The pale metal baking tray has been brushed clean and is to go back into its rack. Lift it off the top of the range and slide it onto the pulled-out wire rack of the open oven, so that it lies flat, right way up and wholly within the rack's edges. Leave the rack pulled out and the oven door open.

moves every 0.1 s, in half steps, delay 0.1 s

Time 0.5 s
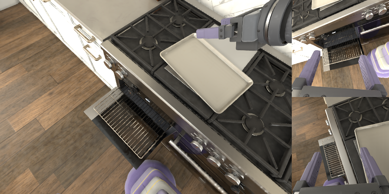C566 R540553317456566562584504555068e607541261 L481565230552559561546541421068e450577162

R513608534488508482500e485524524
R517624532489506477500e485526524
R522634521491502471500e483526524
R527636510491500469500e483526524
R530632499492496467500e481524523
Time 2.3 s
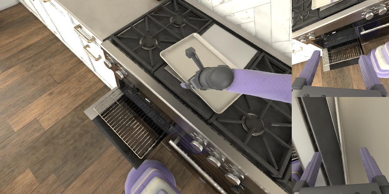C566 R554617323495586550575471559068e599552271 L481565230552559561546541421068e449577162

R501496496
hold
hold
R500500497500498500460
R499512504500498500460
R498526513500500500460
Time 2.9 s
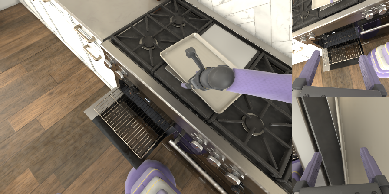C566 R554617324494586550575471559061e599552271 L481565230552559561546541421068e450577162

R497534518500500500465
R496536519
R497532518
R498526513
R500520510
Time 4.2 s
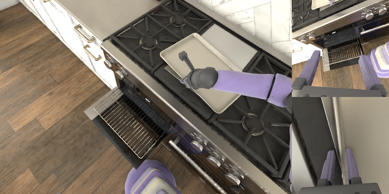C566 R553630331494587550575471559019e592559276 L481565230552559561546541421068e449577162

R502504501
R499506502
R499508502
R499508502
R499508502
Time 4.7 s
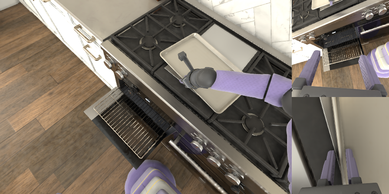C566 R552632332494587550575471559019e591560276 L481565230552559561546541421068e450577162

R500508503
R499506502
R500506500502500501481
hold
R501498498498500499500
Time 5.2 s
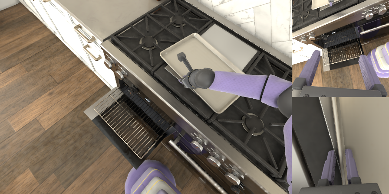C566 R552633333494586551575471559011e589561277 L481565229552559562546542421068e450577162

R500498500
hold
hold
hold
hold
R497496498500500500500
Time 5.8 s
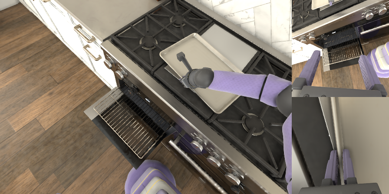C566 R552633333495586550575470559009e589561277 L481565230552559561546541421068e449577163

R490496497501502498500
R474494499503504495500
R458490497506506492500
R444490496511508488500
R437490499512508487500
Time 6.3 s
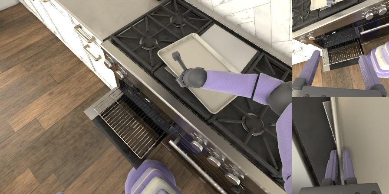C566 R547633334500585552576466556009e585563279 L481565230552559561546541421068e450577162

R435492498513506485500
R438494497512506484500
R438496497512506484500
R441496497510506485500
R444498496510504485500
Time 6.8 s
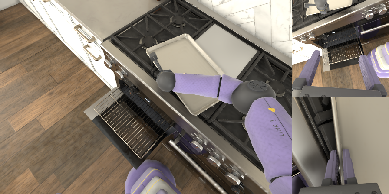C566 R530632334517578560574450545009e567571282 L481565230552559561546541421068e449577162

R449498496509504487500
R463496493507502490500
R477498494503500495517
R489498495501500498500
hold
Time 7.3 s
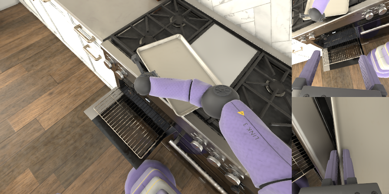C566 R519632334527572564570440538012e552575281 L480565230552559561546541421068e449577162

hold
R505500496501500498500
R511504491505500489500
R517506483512498479500
R525508476517498473500
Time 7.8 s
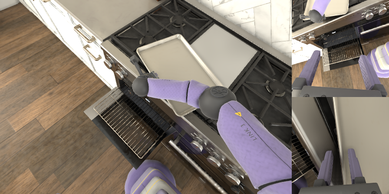C566 R519633333530570565568437537026e550575280 L481565230552559561546541421068e449577162

R529508474518500468500
R529506477518500468500
R531504478518500468500
R530500479515500472500
R526500481515500476500
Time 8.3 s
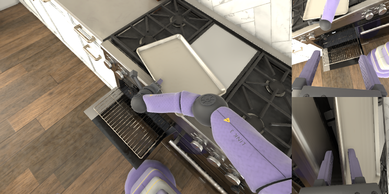C566 R526635328546547575546415525026e548580277 L480565230552559561546541421068e449577162

R515498489508500486500
hold
R502498497
R502498497500500500474
hold
hold
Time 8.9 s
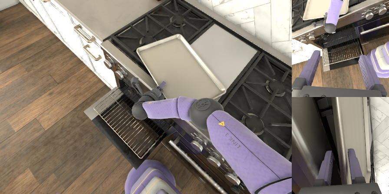C566 R529636326551537578536409520026e547583275 L480565230552559561546541421068e449577162

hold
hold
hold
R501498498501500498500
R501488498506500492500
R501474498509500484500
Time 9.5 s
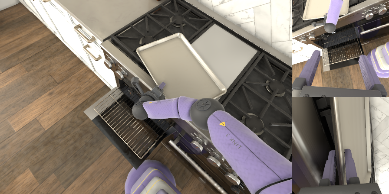C566 R529635326551537578536409520015e547582276 L480565230552559561546541421068e449577162

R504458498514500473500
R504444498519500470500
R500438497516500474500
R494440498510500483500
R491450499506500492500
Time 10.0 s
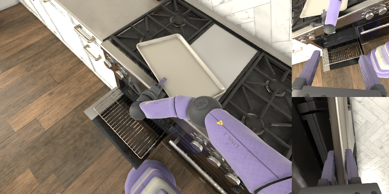C566 R529625326556518581517402510019e545581276 L481565230552559561546541421068e449577162

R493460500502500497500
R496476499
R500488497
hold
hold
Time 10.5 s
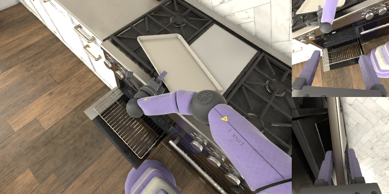C566 R527616327557514581514401508026e546577278 L480565230552559561546541421068e449577162

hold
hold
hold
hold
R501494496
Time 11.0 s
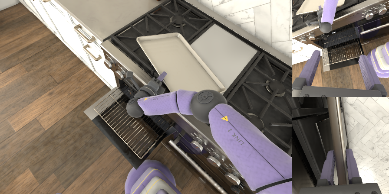C566 R527617327557516581515401509019e546577278 L481565230552559561546541421068e449577162

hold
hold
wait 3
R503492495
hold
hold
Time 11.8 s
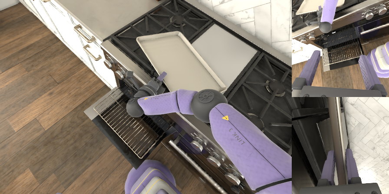C566 R527617326556517581515402510018e546576279 L481565230552559561546541421068e449577162

hold
R489492492505496496500
R474492489505492496500
R454492485505486496500
R438490480505480496500
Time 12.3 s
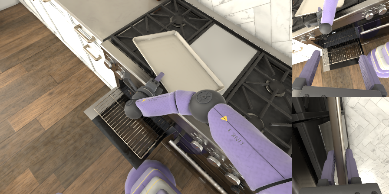C566 R523616325553516583515402510018e545577278 L481565230552559561546541421068e449577162

R417488475505474496500
R405488471504470498500
R399488469504470498500
R400488468504470498500
R403488470506470499500
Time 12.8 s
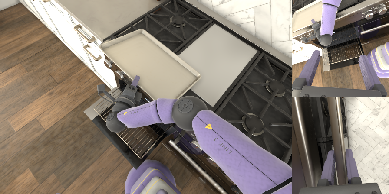C566 R498615319529516594511402514018e534577274 L480565230552559561546541421068e449577162

R408488471506470499500
R411488463506470499500
R411490453506470499500
R418492446506470499500e454500455
R427494438506468499500
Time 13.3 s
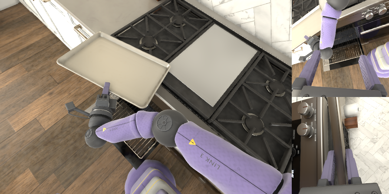C566 R471614309499516599507402516018e522577265 L480565230552559561546541421068e449577162

R430494430506468499500
R429496424506468499500
R428494422504466501500
R433494422504466501500
R441496431506470502500
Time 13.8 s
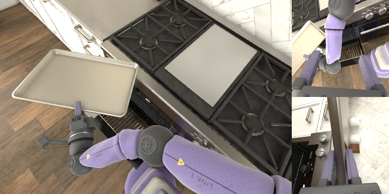C566 R450614289467516593501402518018e514577255 L480565229552559561546541421068e449577162

R454496445506476502500
R469494461504484501500
R484492474504490501500
R497492488
hold
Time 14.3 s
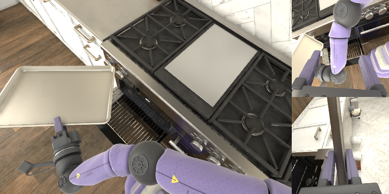C566 R438614277450517585498402518018e510578248 L480565229552559561546541421068e449577162

R507494500507500505500
hold
R508494499508500503500
hold
R507492500
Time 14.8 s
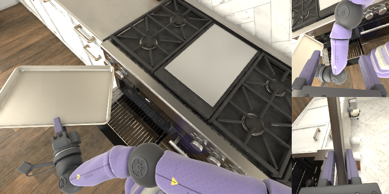C566 R438614277450515586499401516018e510578246 L480565229552559561546541421068e449577162

R507492500506500502500
hold
R507494500
R506500499 L504504498
R507506497e500514497 L504512498e499512502
R508512499e500522507 L504518501e496520502
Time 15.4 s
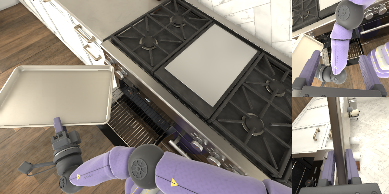C566 R438615277450514586499401516018e510579245 L480566229552559561546541421068e450578162

R506518502e500530503 L504524501e498524503
R506522502e502536497 L504530501e499530502
R507530500e502544497 L504536498e499536502
R507536500e501550498 L504542498e499542502
R506542499e500552497 L504546501e499546502
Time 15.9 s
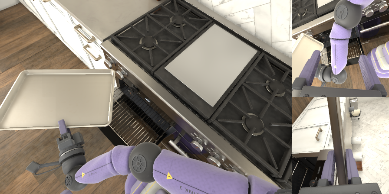C566 R438623277450514586499401516018e510587248 L480574229552559561546541421068e449585162

R506548499e499556492 L504552501e500550500
R506550499e500556490 L503554500e501550498
R507544500e499552494 L503548500e500548500
R506538499e498550499 L506546499e499546502
R506536499e500548503 L506542499e498544503
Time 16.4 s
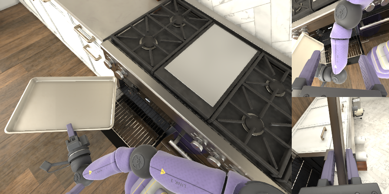C566 R438638277450515586498401516018e510602248 L480588230552559561546541421068e448598161

R507540500e499550502 L503544500e498546503
R506538499e499548502 L503544500e498546503
R506538499e499548502 L503542500e498544503
R506538499e499548502 L503542500e497544505
R506538499e499548502 L504544501e497546505
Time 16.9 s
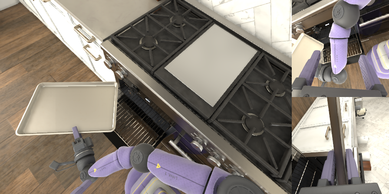C566 R439650277450514586499401516018e510615250 L480601230552559561546541421068e447611161

R506540499e499548502 L506544499e498546503
R504540501e499550502 L504544498e498546503
R504536501e499548504 L503540500e497544505
R506536499e498548506 L503540500e495544507
R506538499e498548503 L504544501e497546505
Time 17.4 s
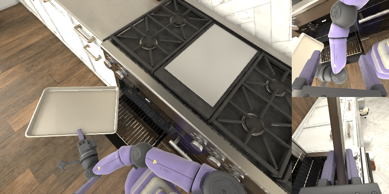C566 R439662277450514586499401516018e509628252 L480612229552559561546541421068e446623161

R504540501e498548503 L504546501e498548503
R504540501e498550503 L503544500498500499500e498548503
R504540498e498550503 L503544500e497546505
R504538498e498550503 L503544500e497546505
R504538501e498548506 L504542498e495546504
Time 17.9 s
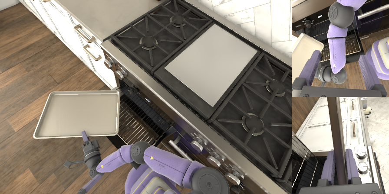C566 R439676277450514586499401516018e509642254 L480626230553559561546541421068e445636161

R504538501e498548506 L504542498e495546504
R503536500e498548506 L503542500e497546505
R504538501e498550506 L503544500e497546505
R504540501e498550506 L504544501e497548505
R503540500e497550505 L504542501e497548505
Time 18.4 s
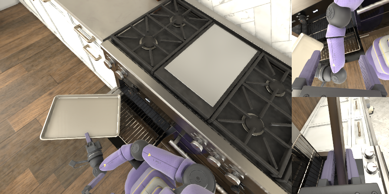C566 R439688277450514586499401516018e508655257 L480638230553559561546541421068e443648162

R503538500e497548505 L503542500e495546504
R504538498e498548506 L503542500e495546504
R504536501e498550506 L503542500e495546507
R504536501e498548506 L504542498e495546504
R504536501e497548505 L503544500e495546504
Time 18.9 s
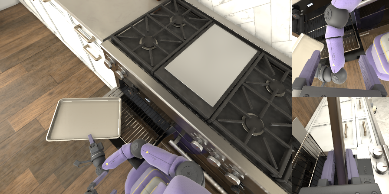C566 R439700277450514586499401516018e508669260 L480651230553559561546541421068e441661163

R503534500e497548508 L500544503498500499500e495548507
R503530500e497546510 L499540504e493546513
R503522500e497542510 L500534503498500499500e492542514
R503516500e498532506 L500528503497500498500e496532509
R503510500e500522500 L502520501e499522504
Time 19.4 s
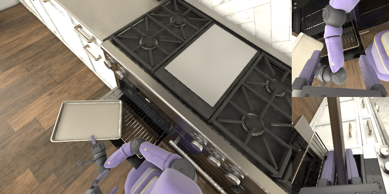C566 R439710277450515586498401516018e507681263 L479662230553559561546539421068e439672164

R503504500e500514497 L502510501e502514501
L503504500
hold
hold
R504496501
R511502505506504502500
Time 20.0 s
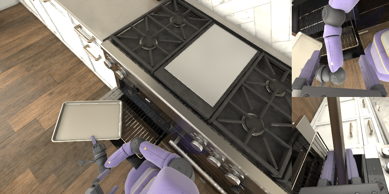C566 R439712277450514586499401516018e507685264 L479665230554559560547538420068e439675165

R520512510506510502500
R532524518505518503500
R544536524505526503500
R554544531503530502500
R558548532502532501500
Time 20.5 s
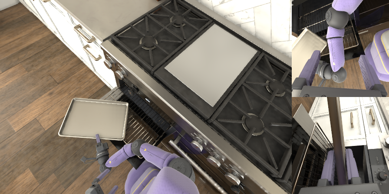C566 R445719281463514592502401516018e508688261 L479665231554559560547538420068e439675165

R558546532504532501500
R558540532506530499500
R558530532504528501500
R563522533504528501500
R564516534506528499500
